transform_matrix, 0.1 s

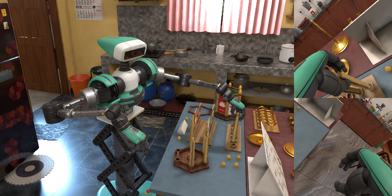R 397 -400 331, 0 0 -100, 96 26 0, 34, tips 15 22 124, 24 71 125, 6 71 125, -10 40 66, -21 39 60. L 645 335 234, 2 4 -100, -95 -31 -3, 17, tips 16 -31 124, 21 -65 126, 4 -61 127, -10 -41 66, -22 -39 60. Base. Camera 982 -1200 1031, -51 76 -40, 84 55 -2
right matrix: -0.263 0.965 -0.004 0.397 0.965 0.263 -0.003 -0.400 -0.002 -0.005 -1.000 0.331; gripper: 0.034; thumb: 0.015 0.022 0.124; index: 0.024 0.071 0.125; middle: 0.006 0.071 0.125; ring: -0.010 0.040 0.066; little: -0.021 0.039 0.060
left matrix: 0.311 -0.950 0.022 0.645 -0.950 -0.310 0.043 0.335 -0.034 -0.035 -0.999 0.234; gripper: 0.017; thumb: 0.016 -0.031 0.124; index: 0.021 -0.065 0.126; middle: 0.004 -0.061 0.127; ring: -0.010 -0.041 0.066; little: -0.022 -0.039 0.060
base: 0.000 0.000 0.000

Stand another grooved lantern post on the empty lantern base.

right matrix: -0.262 0.965 -0.004 0.397 0.965 0.262 -0.003 -0.400 -0.002 -0.005 -1.000 0.331; gripper: 0.035; little: -0.021 0.039 0.059
left matrix: 0.253 -0.967 0.025 0.645 -0.967 -0.252 0.042 0.334 -0.034 -0.035 -0.999 0.273; gripper: 0.002; thumb: 0.015 -0.037 0.123; middle: 0.004 -0.055 0.125; little: -0.021 -0.039 0.059
